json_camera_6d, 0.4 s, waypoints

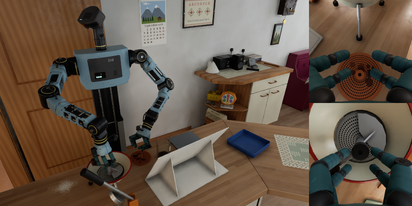R -238 295 1004, 4 89 45, 73 28 -62, 37, tips 18 -27 131, 19 26 131, -19 26 131, -19 -26 131. L -106 273 1207, -41 88 -24, -81 -23 53, 32, tips 19 25 109, 19 -24 109, -19 -24 109, -19 25 109. Base. Camera 1765, -4 -89 -45
{"right": {"position": [-0.238, 0.295, 1.004], "rotation": [0.677, -0.358, 0.643, 0.735, 0.281, -0.617], "gripper": 0.037, "thumb": [0.018, -0.027, 0.131], "index": [0.019, 0.026, 0.131], "middle": [-0.019, 0.026, 0.131], "ring": [-0.019, -0.026, 0.131]}, "left": {"position": [-0.106, 0.273, 1.207], "rotation": [-0.415, -0.409, -0.813, -0.814, -0.232, 0.532], "gripper": 0.032, "thumb": [0.019, 0.025, 0.109], "index": [0.019, -0.024, 0.109], "middle": [-0.019, -0.024, 0.109], "ring": [-0.019, 0.025, 0.109]}, "base": [0.000, 0.000, 0.000]}

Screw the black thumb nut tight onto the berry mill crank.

{"right": {"position": [-0.222, 0.294, 1.006], "rotation": [-0.254, -0.429, 0.867, 0.966, -0.150, 0.210], "gripper": 0.037, "thumb": [0.018, -0.026, 0.131], "index": [0.019, 0.027, 0.131], "middle": [-0.019, 0.025, 0.131], "ring": [-0.019, -0.025, 0.131]}, "left": {"position": [-0.105, 0.273, 1.207], "rotation": [-0.414, -0.409, -0.813, -0.814, -0.232, 0.532], "gripper": 0.032, "thumb": [0.019, 0.025, 0.109], "index": [0.019, -0.024, 0.109], "middle": [-0.019, -0.025, 0.109], "ring": [-0.019, 0.024, 0.109]}, "base": [0.000, 0.000, 0.000]}
